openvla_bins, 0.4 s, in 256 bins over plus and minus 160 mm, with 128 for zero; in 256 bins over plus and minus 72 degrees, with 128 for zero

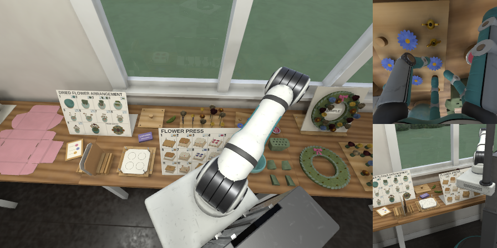R 492 8 1071, 0 58 82, 38 76 -54, 42, tips 0 -29 147, 113 -37 129, 17 23 146, -17 23 147, -109 -35 133. Base. Camera 943, 0 -57 -82

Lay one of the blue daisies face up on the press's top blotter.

128 128 128 128 128 128 68 128 128 128 128 128 128 128 128 128 128 128 128 128 128 128 128 128 128
